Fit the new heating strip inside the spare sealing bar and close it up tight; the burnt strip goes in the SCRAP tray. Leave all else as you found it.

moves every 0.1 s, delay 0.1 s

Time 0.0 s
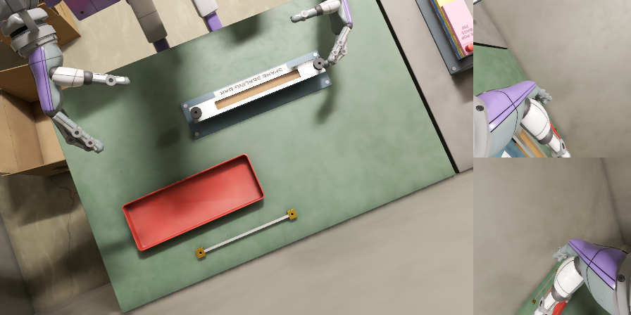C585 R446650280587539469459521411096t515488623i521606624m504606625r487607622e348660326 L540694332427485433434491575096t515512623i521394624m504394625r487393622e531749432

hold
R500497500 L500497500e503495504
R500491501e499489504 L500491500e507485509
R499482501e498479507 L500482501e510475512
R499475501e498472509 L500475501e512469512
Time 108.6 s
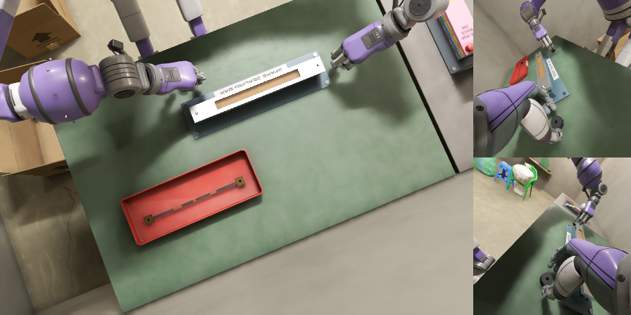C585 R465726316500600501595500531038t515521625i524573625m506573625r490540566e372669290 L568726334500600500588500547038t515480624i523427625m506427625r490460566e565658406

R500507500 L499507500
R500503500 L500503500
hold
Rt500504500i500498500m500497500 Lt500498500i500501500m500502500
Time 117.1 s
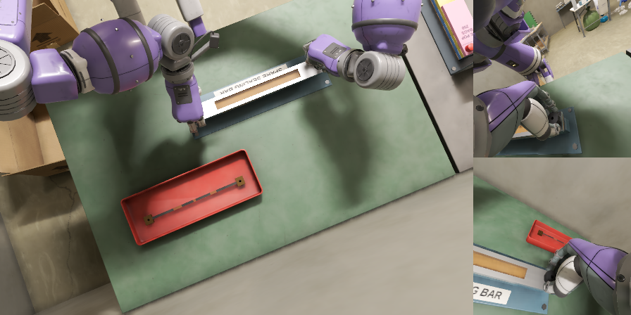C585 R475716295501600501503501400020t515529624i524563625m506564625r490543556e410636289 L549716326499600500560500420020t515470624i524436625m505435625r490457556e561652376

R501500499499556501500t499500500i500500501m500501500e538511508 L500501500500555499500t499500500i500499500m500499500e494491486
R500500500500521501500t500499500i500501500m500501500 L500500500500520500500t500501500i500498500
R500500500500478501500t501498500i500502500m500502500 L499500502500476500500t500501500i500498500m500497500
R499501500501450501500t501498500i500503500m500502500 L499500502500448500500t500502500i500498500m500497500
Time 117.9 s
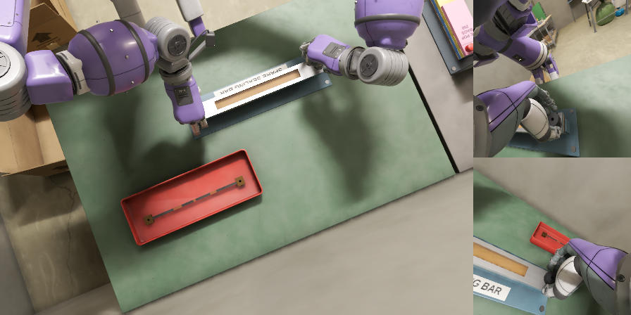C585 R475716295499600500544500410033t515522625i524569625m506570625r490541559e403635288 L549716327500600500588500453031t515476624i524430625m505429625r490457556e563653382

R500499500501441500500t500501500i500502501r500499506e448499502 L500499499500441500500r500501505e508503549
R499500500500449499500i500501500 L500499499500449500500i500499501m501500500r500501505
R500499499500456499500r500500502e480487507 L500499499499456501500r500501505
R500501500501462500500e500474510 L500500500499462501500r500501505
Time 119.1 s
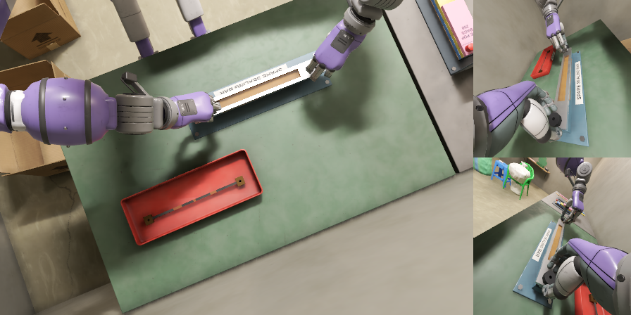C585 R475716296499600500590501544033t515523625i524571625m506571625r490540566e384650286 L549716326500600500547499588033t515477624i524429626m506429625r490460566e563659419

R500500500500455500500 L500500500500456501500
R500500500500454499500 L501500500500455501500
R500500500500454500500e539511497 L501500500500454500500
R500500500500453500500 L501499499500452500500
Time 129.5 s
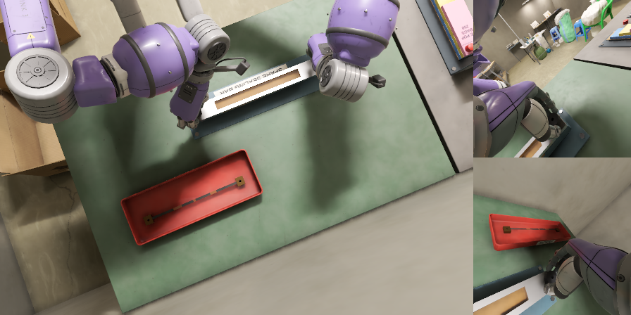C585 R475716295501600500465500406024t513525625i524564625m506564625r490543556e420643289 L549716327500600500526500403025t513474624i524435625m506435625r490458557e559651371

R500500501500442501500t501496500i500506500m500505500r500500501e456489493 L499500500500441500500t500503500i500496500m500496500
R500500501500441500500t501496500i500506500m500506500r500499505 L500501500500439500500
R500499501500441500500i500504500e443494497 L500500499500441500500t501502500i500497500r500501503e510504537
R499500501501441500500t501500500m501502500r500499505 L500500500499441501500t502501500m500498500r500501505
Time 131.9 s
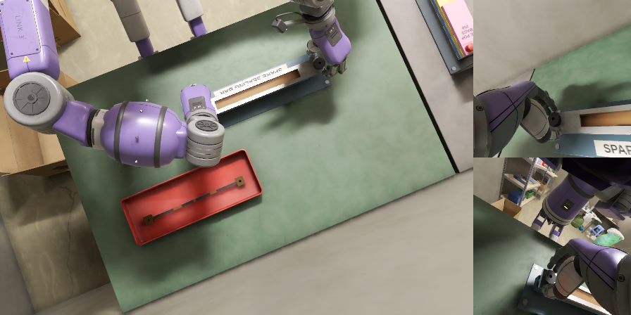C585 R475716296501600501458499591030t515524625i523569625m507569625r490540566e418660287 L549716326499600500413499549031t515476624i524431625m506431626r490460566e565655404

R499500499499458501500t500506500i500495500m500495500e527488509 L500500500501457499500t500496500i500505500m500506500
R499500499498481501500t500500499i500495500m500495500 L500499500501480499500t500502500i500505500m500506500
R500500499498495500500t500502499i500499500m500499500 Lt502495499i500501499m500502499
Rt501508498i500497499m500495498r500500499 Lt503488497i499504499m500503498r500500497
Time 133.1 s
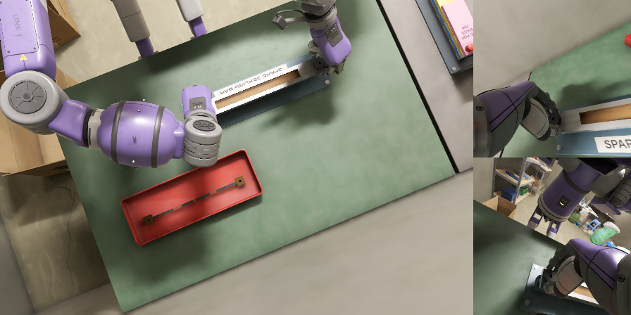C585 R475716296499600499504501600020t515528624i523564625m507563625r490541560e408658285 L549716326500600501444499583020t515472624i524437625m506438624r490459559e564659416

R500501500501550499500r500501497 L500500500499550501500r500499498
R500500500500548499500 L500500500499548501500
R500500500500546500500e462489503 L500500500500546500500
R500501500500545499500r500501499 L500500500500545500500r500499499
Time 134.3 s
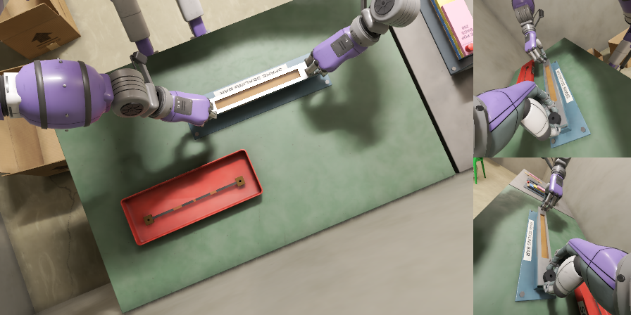C585 R475716295499600500598501482020t514529624i523564625m506563625r490543556e384635290 L549716326499600500591501542020t515471624i524436626m506437625r490457556e565656405

R501501500500538500500t503516495i499493498 L500500501500537499500
R501501499500545500500 L500500501500544499500e498494458
R501500499499553500500e538507494 L500500501500552500500
R501500499499558500500 L501500501501557500500
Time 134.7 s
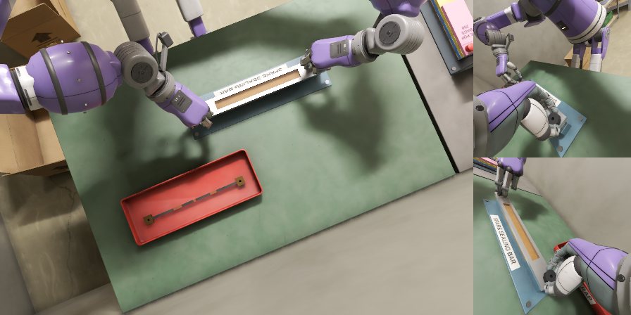C585 R475716295500600501569501427020t514528624i523564625m506562625r490544555e392640287 L548716326500600500598500481020t513472624i523436625m506437625r490457556e564654388

R501500499499559500500e557504499 L501500501501558500500e490495457
R501500499499559500500 L501500501500558499500
R501500499499560501500t503514496i499495498m500495498e555509506 L501500501500559499500t502487497i499507498m500505499e489493472
R501500499500560501500t502506499i500498500m500498500 L501500501500559500500t501495499i500503499m500502499
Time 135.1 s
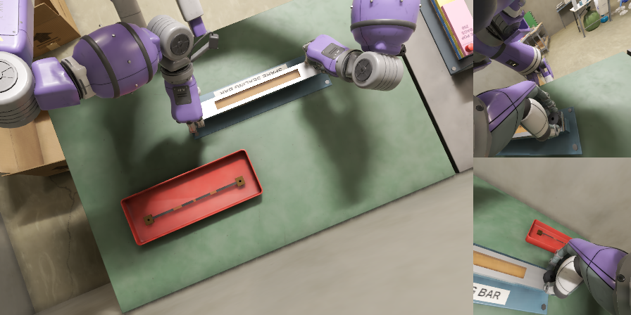C585 R475716295501600500492500400020t513527624i523563625m506562624r490544555e414643288 L549716326500600500551500414020t513472624i523436625m506437625r490457556e560652373

R500500500500557501500t501500500i500501500m500501500e539507509 L501500501501555500500t501500500i500499500m500499500e494493486
R501500500500523501500t501500500i500502500e520491508 L501500500500521500500t500501500i500498500
R501500500499478501500t501499500i500503500m500502500 L501500500500477500500t500501500i500497500m500498500
R500500500500450501500t501498500i500503500m500502500 L500501500500449500500t499501500i500497500m500498500e506505513
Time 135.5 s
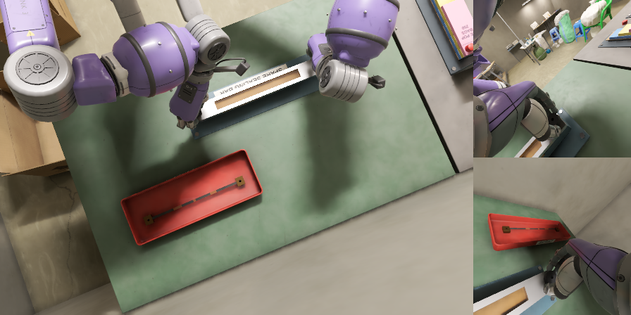C585 R475716295500600500464500407024t513525624i523565625m506564625r490544555e421641290 L549716327500600500524500403024t513475624i523435625m506435625r490457556e559651370

R500500500500442501500t501496500i500505501m500505500r500500501 L499500499500441500500t501503500i500495500m500495500
R501500500500442500500i500504500m500506500r500498505 L499500499500440500500t502504500m500494500r500502504
R500500501500440500500t501497500i500503500r500497506 L500500500500439500500t502503500i500497500r500502506e512504537
R500499501501441500500t501500500r500497507 L500500500500440500500t501501500m500498500r500502507
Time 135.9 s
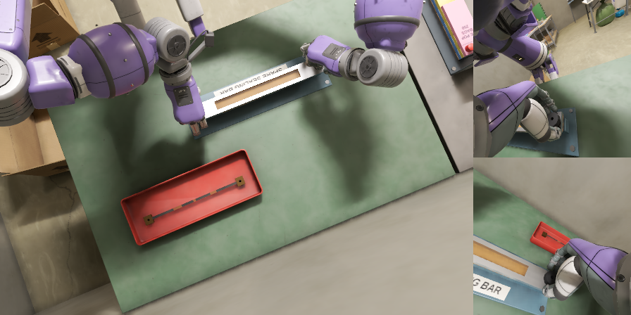C585 R475717295500600500545500411033t514522624i523570625m506570625r490542559e401639287 L549716327501600501588500453033t514478625i524430625m506429625r490459560e563653381

R500499500501443500500i500501500r500499505e448498503 L500499499499442500500i500499500r500501506
R500500499500449500500r500500504 L500499499499447501500t501499500
R500500499500455499500t500501500r500500503e479489507 L500499500499455501500
R500500500501460500500 L500500500499460501500
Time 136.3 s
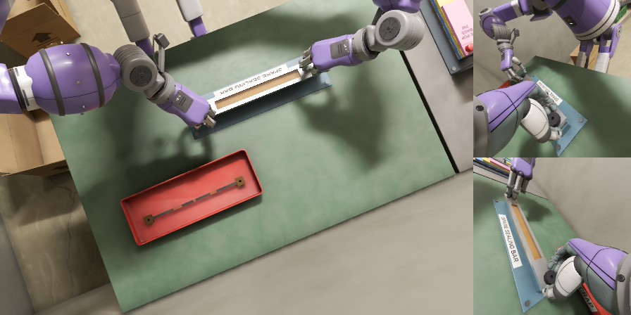C585 R475717296499600499593501464033t515522624i523570625m506571625r490540565e385637289 L549716326500600501597499525033t515477624i524429625m506429625r490460565e565655399

R500499499501466500500e499486505 L500500500499465500500e499503533
R501499498500470499500e498500500 L500500500499468500500
R501500498500473499500e494519495 L500500499499472500500
R501500499500472500500e491533492 L500500499500473501500
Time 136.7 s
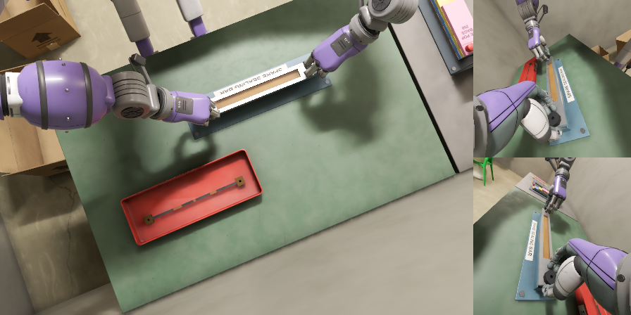C585 R475716295500600499600500508033t515523624i523571625m506571625r490540566e384637289 L549716326500600500575500566033t515477624i524429625m506429625r490460565e564656412

R500501501500469501500 L500500500500470500500r500500501
R499500500500462500500 L500499501500463500500
R499500501501457500500 L500500501500458500500
R500500501501454500500e526525493 L500500500500455500500
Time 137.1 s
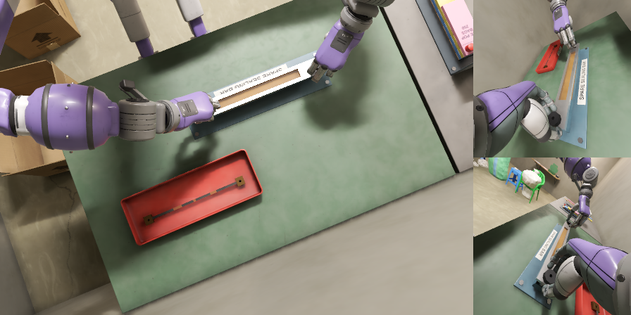C585 R475716295499600500583501556033t515523624i523571625m506571625r490540566e385652286 L549716326500600501534499594033t515477624i524429625m506429625r490460566e562660421

R501500501500454500500 L501500499500455500500
R501500500500453500500e538510497 L501500500500453500500
R500500500500453500500 L501500500500452500500
R499500500500451500500e544503502 L501500499499451500500
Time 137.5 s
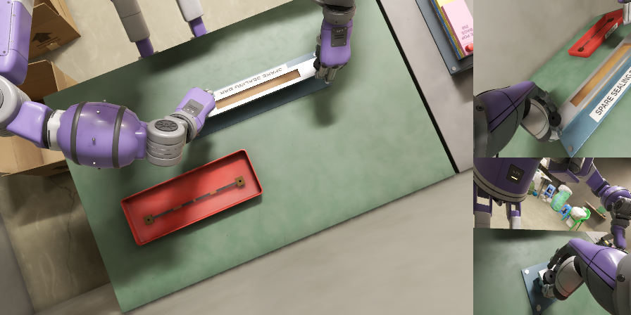C585 R475716296500600500532500595033t515523624i523571625m506571625r490540566e400657284 L549716327500600501470499595033t515477624i524429625m506429625r490460566e562660422

R499501500499448500500 L501500499499448500500
R500500500499443500500t500502500i500499500m501499500e548499508 L501499499500443500500t500498500i500501500m500501500e507481446
R500502499499443501500t500505500i500494500m501493500 L501500500501442499500t500495500i500507500m500507500
R499501499499443501500t500505500i500491500m500496500e540495511 L501499500501442499500t500495500i500510500m500510500
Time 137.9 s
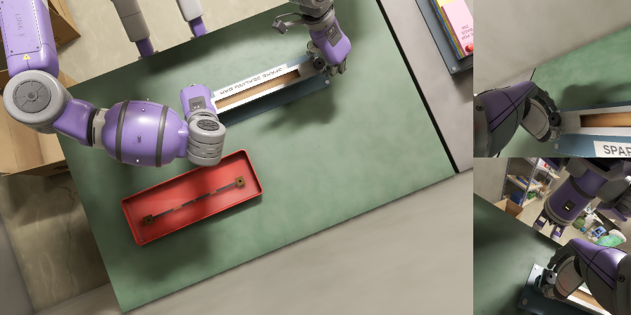C585 R475716296501600501466500594032t515524624i523570625m506570625r490540566e414658286 L549716326499600500417499556032t515476624i524430625m506430625r490460566e565656409

R499500499499460501500t500505500i500496500m500495500 L500500500500459499500t500500499i500505500m500505500
R500499499499482501500t500499500i500495500m500495500 L500500500500482499500t500501500i500504500m500504500
Rt500505498i500498499m500498499 Lt501493498i500501499m500500499r500500499
Rt501511497i499495498m500497498r500500497 L500500500t501486497i499504498m500503498r500500497
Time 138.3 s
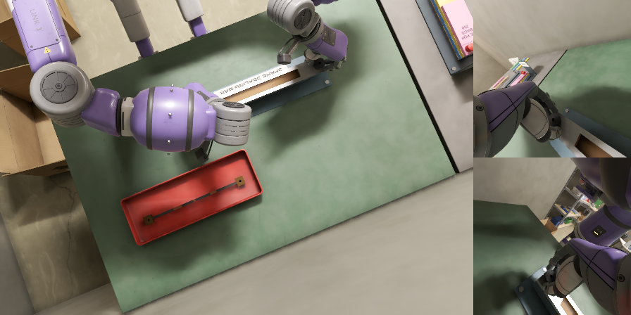C585 R475716296500600501427499568023t515526624i524565626m507564625r490540566e426657289 L549716326500600499401500513023t515475624i524437625m506437625r490460566e564652392

R500501499499502500500t501516495i499493497m499494497 L500500500501502500500t502482496i499506498m500505498
R500500500499519500500t501510498i499495499m500496499r500500497 L501500499501519500500i499507498m500505498r500500497
R500500501499541500500r500500497e474502492 L501500499501541501500r500500497e503506543
R500500501499556499500 L501500500500555501500r500500497
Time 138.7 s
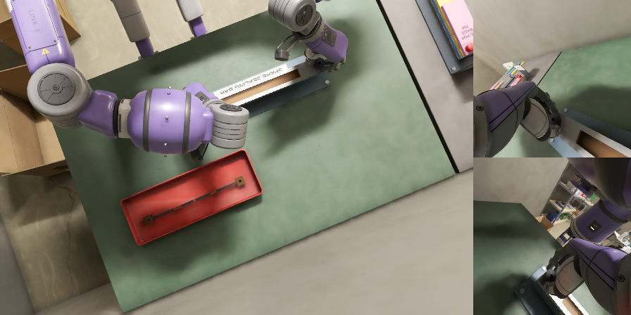C585 R475716296500600499448500585021t514528624i524565625m506564625r490540562e421658288 L549716326499600501408499538020t515473624i524437625m506438624r490460562e565653399

R500500500500559499500t502511497i499494498m500495498r500500497e452499490 L500500500500559500500r500500497
R500500500501556499500t502510497m499496498r500501497 L500500500499557500500t501485496r500500497
R501500500501552500500t502511497 L500500500499553500500
R501500500500549500500t502513497i499494498m499495498r500501497e455495499 L500500500499550501500t500486496r500499497
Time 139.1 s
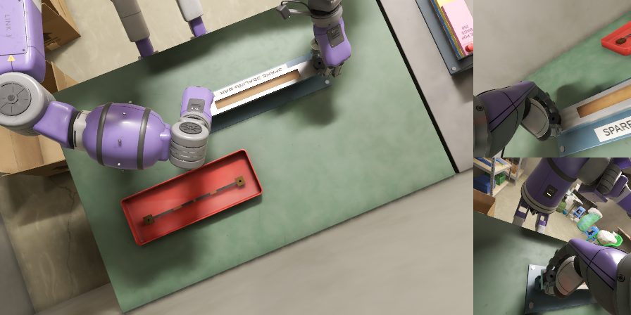C585 R475716296500600499524501597021t515528624i523564625m506563624r490541559e402658285 L549716326500600502462499592020t516472624i524436625m507438624r490460559e563659420

R501500499500547499500t502510498i500496499m500498499 L500500500500548501500
R500500499500545499500t502511498i499495499m500497500r500501498e463488503 L500500500499546501500
R500500500500545499500 L500500500499545501500m499506498r500499499
R501500500500545499500t501510497m500497499r500501499e476470507 L500500500499545500500e502498493
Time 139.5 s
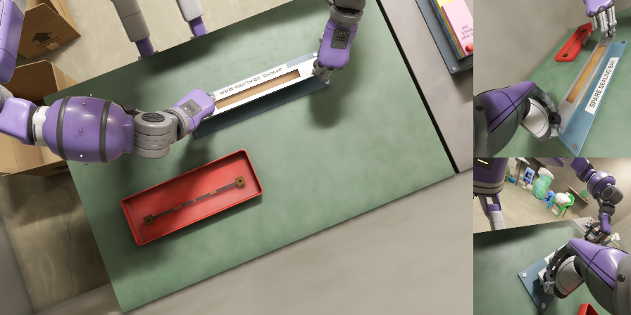C585 R475716295499600499579501562021t515528624i524565625m506563625r490542556e387653286 L549716326500600501527499596020t515472624i524436625m506437624r490459557e562660422

R501500500500544499500t501512497i499493498m500496498r500501499 L500500500499544500500e506492477
R501500499500537499500t502514496i499493498m500495498 L500500500500538500500r500498499
R501500500501531499500 L500500500500532501500
R501500500501528500500t502515496i499492498m500494498e502481505 L500500500500528500500e503492476
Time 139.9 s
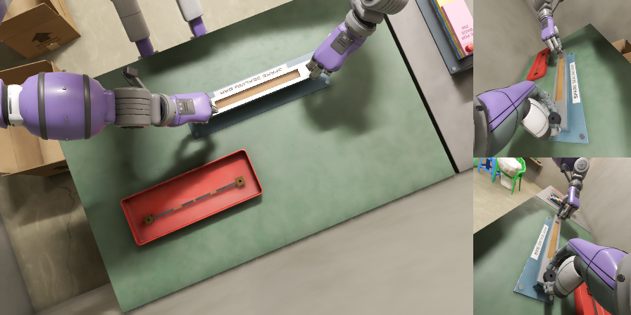C585 R475716295500600499599500513020t515528624i524564625m506563624r490543555e384637289 L549716326500600500573500568020t516471624i524436625m506437625r490457556e564657413

R501500500501529500500 L500500500500529500500
R501500500500532500500 L500500500500532500500t499487497
R501500500500536500500 L500500500500536500500
R501500499500539499500 L500500501500538500500
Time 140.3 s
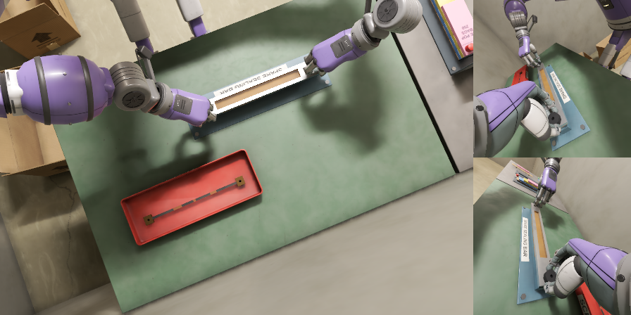C585 R475716295499600500595501469020t514528624i524564625m506563625r490543555e385637289 L549716326499600500596500529020t515471624i524436625m505437625r490456555e565655401

R501500499499546499500e522513493 L500500501500545499500e497494458
R501500499499554500500 L500500501500553499500
R501500499499560500500e554503496 L501500500500558500500e492493451
R501500499500560500500 L501501501501558500500
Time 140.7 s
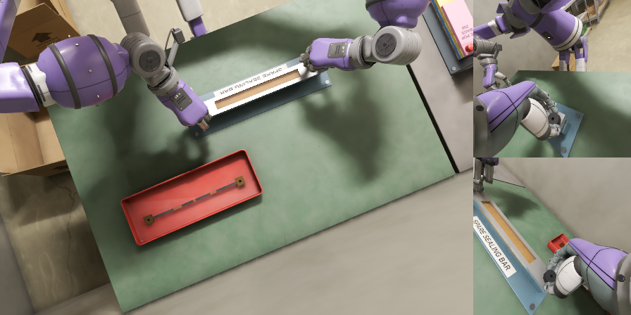C585 R475716295500600500551500414020t514528624i524563625m506563625r490543555e398641287 L549716326500600500592500460020t514472624i524437625m505437625r490456555e563653383

R501500499499560500500t504516496e557505503 L501500501501559500500
R500500499499561500500t504513497i499494499m500496499 L501500501500560500500t500489497i499506498m501505498e490495472
R500500499499561501500t501505499i500498500m500499500 L501500500500559500500t500496499i500502499m500502499
R500500500500555501500t500500499i500501500m500501500e538509509 L501500500500553500500t501500500i500499500m500499500e494493486
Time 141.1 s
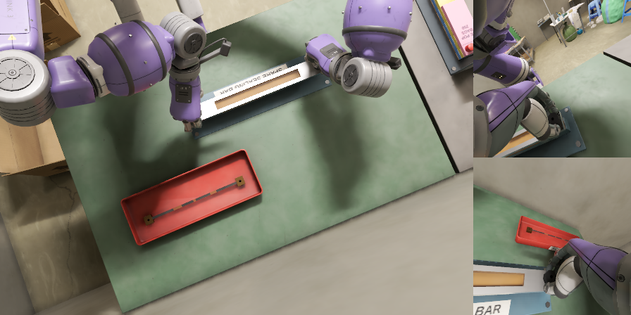C585 R475716295501600499480500402020t514527624i524563625m506562625r490543555e414643288 L549716327500600500540500408020t513472624i524437625m506437625r490456555e560652372

R501500500500517501500t500499500i500502500m500502500e515493506 L500500500501516500500t501501500i500498500
R501500500500474501500t501499500i500503500m500502500e488484500 L500500500500473500500t501501500i500497500m500498500
R500500500500448501500t502499500i500503500m500502500 L500501500500447500500t500502500i500497500m500498500
R500500500500442501500t501496500i500506500m500505500r500500501 L499501500500440500500t500504500i500495500m500494500r500501501
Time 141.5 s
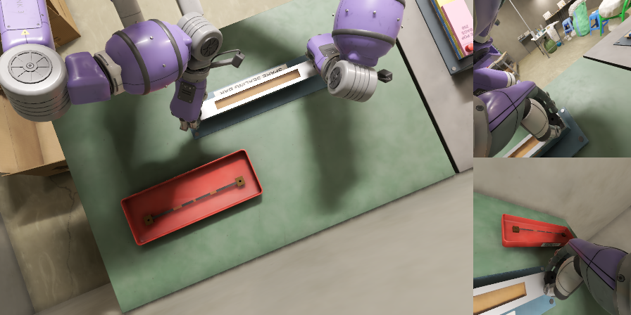C585 R475717295500600499485499401026t513525624i524566625m506565625r490543555e417640289 L549716327500600500545500411025t514475625i524434625m506434625r490456555e559651372

R500500500500441501500t501496500m500505500r500499505 L500500500500440500500t501503500i500495501m500494500r500502505e511504529
R500500500501441501500t501497500 L500499500500441500500
R500500501501441500500t501500500m500502500r500499505 L500499499500441500500m501498500r500501505
R500500500500442500500r500499505e448499503 L500500500500442500500r500501505e509505549
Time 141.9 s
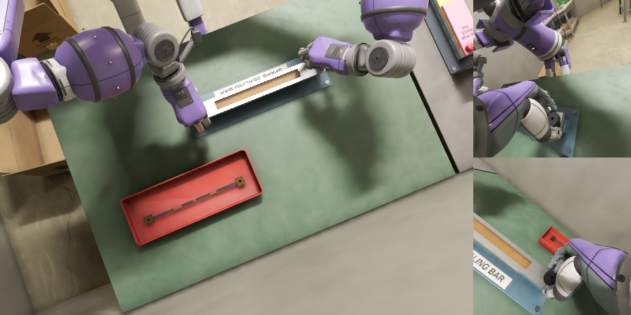C585 R475717295499600500564500423034t515521624i524570625m506570625r490542560e395640287 L549716326500600501597500475033t515477624i524429626m506429625r490458560e564653386

R500500500500449500500r500499505 L500500500499449500500r500501505
R500499499501455500500m500501500r500499504 L500500500499455500500r500501504
R500500500501460500500e493482507 L500500499499460500500
R500500499501465499500 L500500499499465500500
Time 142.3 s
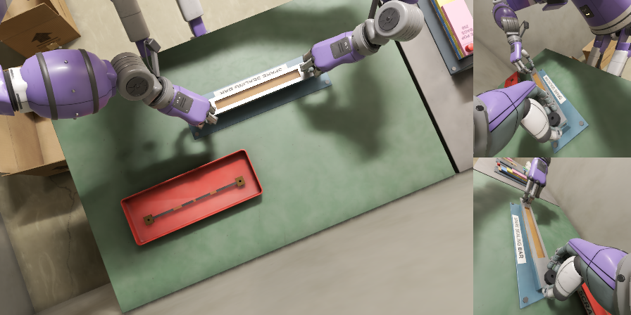C585 R475717296499600499598501479034t515522624i524570625m506571625r490541566e385635290 L549716326500600501592499540033t515478624i524429626m506429625r490460565e565655403

R501499498500470499500e500498501 L500500500499470500500
R502499498500473500500e493523494 L500499500500473500500
R500500500500474500500e489538491 L500500500500474501500
R500500500500470500500e493548490 L500500500500470500500
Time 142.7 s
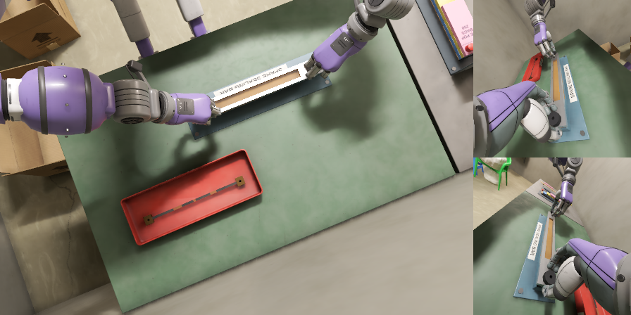C585 R475716295500600499598500519034t515522624i524571625m506571625r490541566e383641288 L549716326500600501568499573033t515478624i524429626m506429625r490460566e564658414

R500500500500462500500e500553491 L500500501500462500500
R499501501500456500500 L500500500500457500500
R499501501500454500500 L500501500500455500500
R500500500500454500500 L500501500500455500500
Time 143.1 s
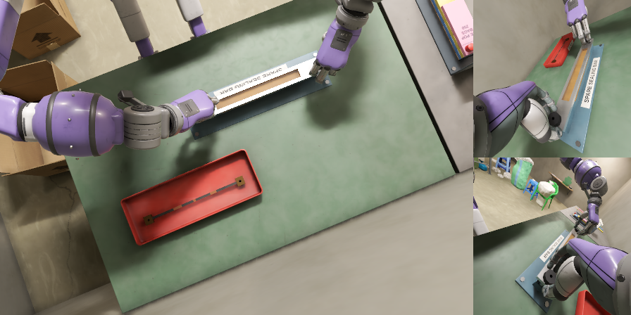C585 R475717296500600499572500569034t515522624i524571625m506571625r490541566e388658285 L549717326500600501518499598034t515478624i524429626m506429625r490460566e562660422

R501500500500453501500 L501500500500453500500
R500500500500453501500 L501499499500452500500
R500500500499451501500e547502501 L501499499499450499500
R500500500499447500500e549494504 L501499499499447499500
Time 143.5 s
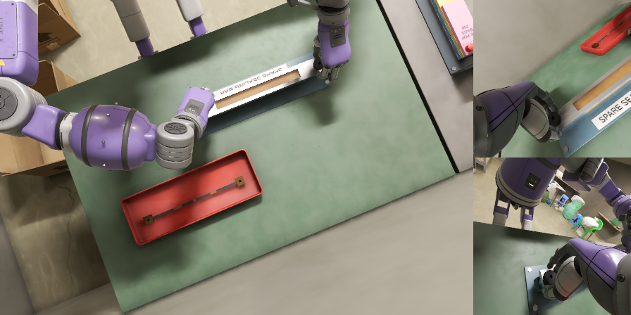C585 R475716296500600500513500599034t515522624i524571625m506571625r490541566e405662285 L549717326499600501452499588034t515478624i524429626m506429625r490460566e563659419

R500501499499443500500t500502500i500498500m500498500e551492507 L501500500500443499500t500497500i500504500m500502501
R500500499499441501500t500508500i500495500m500493500 L501499500500440499500t500495500i500506500m500507501e504483435
R499500499498443501500t500510500i500495500m500490500 L501500500501443499500t500495500i500507500m500510500
R499499499498462501500t500504500i500495500m500496500 L501499500501462499500t500495500i500507500m500506500
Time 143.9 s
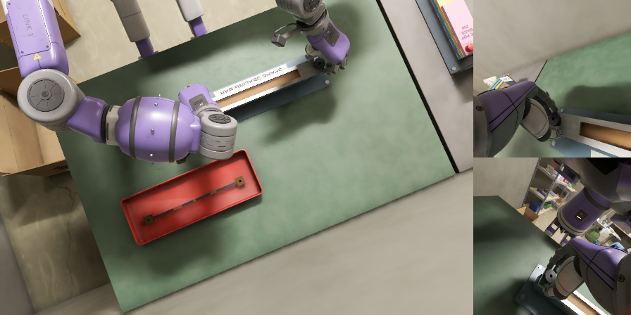C585 R475716296501600500438500579024t515527625i524567625m506565625r490541566e423659288 L549716326499600499404500527026t515475625i524434626m506434626r490460566e565654396

R499500500499483501500t500498500i500495500m500496500 Lt501497499i499502499m500501499
Rt500505498i500498499m500499499 L500500500501496500500t501493498i499503499m500501499r500500499
Rt501513497i499497499m500496499r500500498 Lt502487497i499505498m500504498r500500497
Rt501514497i499497499r500500497 Lt501491498i499504499m500502499
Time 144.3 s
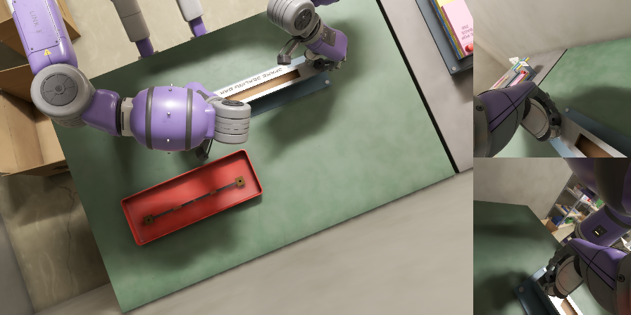C585 R475716296500600500427500569022t515527624i524564625m506563625r490541565e425659289 L549716326500600500401500512022t514474624i524437625m507437625r490460565e564654391

R500500499500503500500t501514497i499496499m500496499 L501500500500503500500r500500497
R500500500500521500500t502516495i499494498m500494497r500500497e490500496 L501500500500521500500t502487497i499505499m499503499r500500497e503500521
R500500500499543500500t502518495i499492498m500492497r500500497 L501500500500543500500t503485496i499506498m499504498
R500500500499556500500t503518494m500492496e460501490 L500499500500556500500t502483495i499507498m500505498r500500497
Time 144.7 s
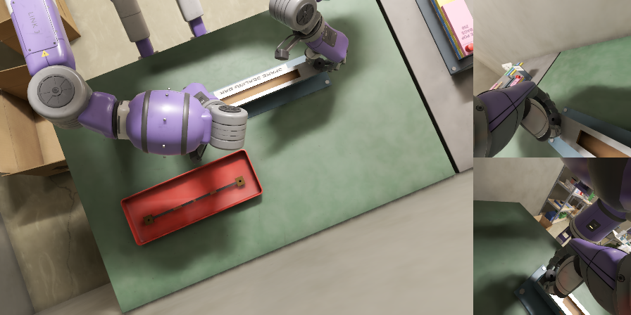C585 R475716295500600500442500581020t514529624i523565625m506564625r490541562e424659289 L549716326500600501405500531021t514473624i523437625m506438624r490460561e565654394

R500500500500559499500t503519494i499491497m499491496r500500497 L500500500500559500500t501481495i499508497m500505498r500499497
R500500500500556499500e450500493 L500500500500557500500t500481494i499509497m500506498
R500500500501552499500r500501497 L500500500500553501500r500499498
R501499500501550499500e453494499 L500500500499550501500r500499498
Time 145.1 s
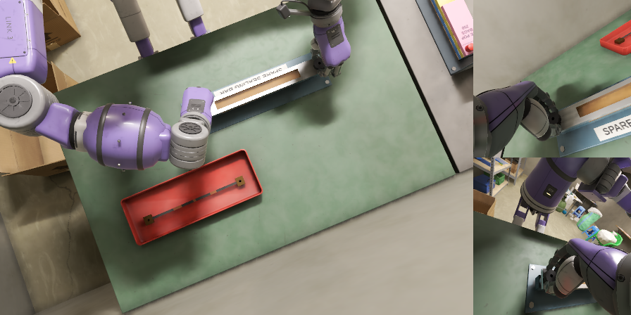C585 R475717295499600499525501597020t515529624i524564625m505563625r490541558e402660285 L549717326500600502463498593019t516471624i524436625m506438624r490459558e563659420

R501499500500548499500 L500500500499548501500t499483495
R501499500500547499500t502513497i499495499m500495499r500501498 L501499500499547501500
R501499500500545499500t502515495i499494498m500495498e466484505 L501500500499546500500
R501500500500545499500t502517495i499493498m500494498r500501499e476471506 L500500500499545500500
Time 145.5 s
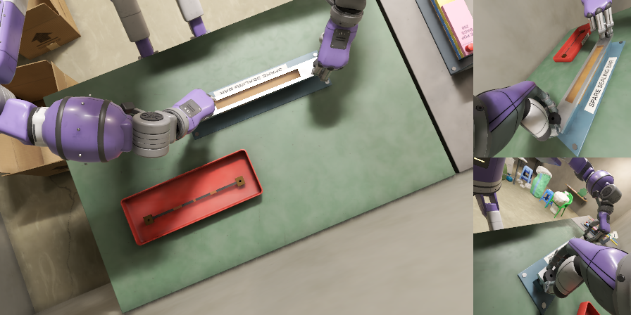C585 R475716295499600499580501560020t515529624i524565625m506563625r490542556e386655286 L549717326500600501529499596019t515471624i524436625m506438625r490458556e562660422

R501500500500542499500t502520494i499491498m500492497 L500499500500543500500
R501499500501538499500 L500499500500539501500
R501499500501533499500m500493497e502466507 L500499500500533501500
R501500500500530500500i498492497 L500499500500530500500
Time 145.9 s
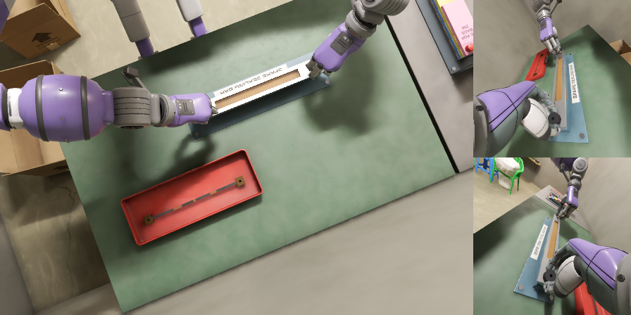C585 R475717295500600499600500510020t515529624i524564625m506562625r490543556e382642288 L549716326499600501575500567019t515471624i524436625m506437625r490458556e564658412

R501500500500531500500 L500499500500532500500t499489497i499507498m500505498r500499499e504492472
R501500500500535500500 L500499500500535500500
R501500500500538500500 L500499500500537500500
R502500499500542499500e516510494 L500500501500540500500t499489497e500494462
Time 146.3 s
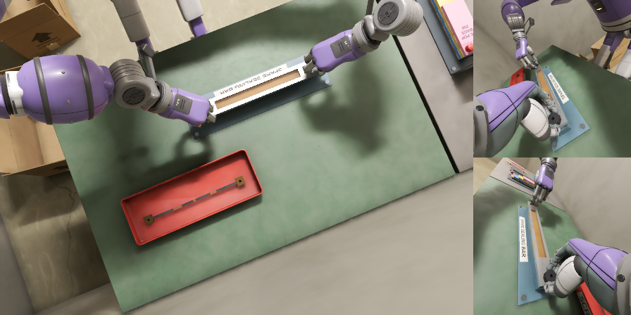C585 R475717295499600500593501463020t514529624i524564625m506563625r490543556e384640288 L549716326499600500597500524020t514472624i524436625m506437625r490457555e565656399

R502499499500549499500 L501500501500548499500
R501499499499556500500e547504495 L501499501500555499500
R501500498499559500500 L501500500500558500500t500489497i499506498
R501499498499560500500e559505501 L501500501500559500500e490494459
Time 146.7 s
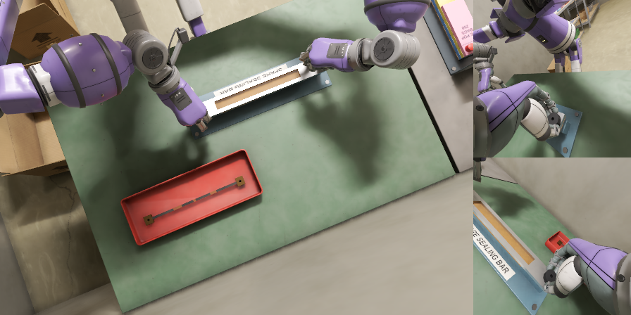C585 R475717295500600500544500410020t514528624i523564625m506563624r490543556e400642286 L549716326500600500588500452020t513472624i524437625m506437625r490457555e563654381

R501499498499560500500t505520494 L501499501500559500500
R501499499499560501500t503512497i499496499m500496499e552510507 L501499500501558500500t500493498i499503499m500503498e490494475
R501499499500561501500t501502500i500499500m500499500e546511508 L501499500501559500500t500498500i500500501m500501500
R501499499500542501500t500499500i500501500m500501500e530498509 L501499500500541499500t500501500i500499500m500499500
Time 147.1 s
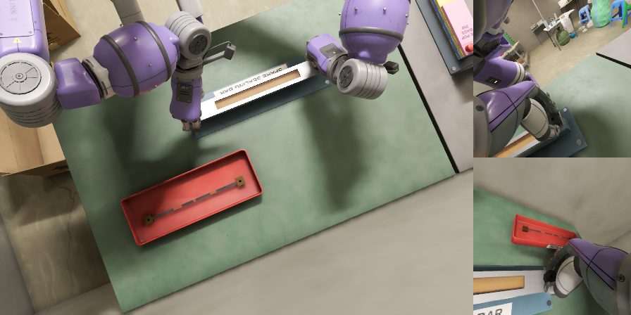C585 R475717295501600500462500408021t512527624i523563625m506563625r490543556e420646289 L549716327499600501523501403021t513473624i524437625m506437625r490457555e559652370

R500499499500500501500t501499500i500502500m500502500 L500499500500499499500t500501500i500498500m500498500
R500500500500462501500t502499499i500503500m500502499e480485498 L500500500500461500500t500501500i500497500m500498500
R500501500500444501500t501499499i500504500m500502499 L499501500500443500500t500502500i500496500m500498500e507504516
R500500500500441501500t501497499i500505500m500505500r500499503e453495493 L499500500500441500500t501504500i500494500m500495500r500501503
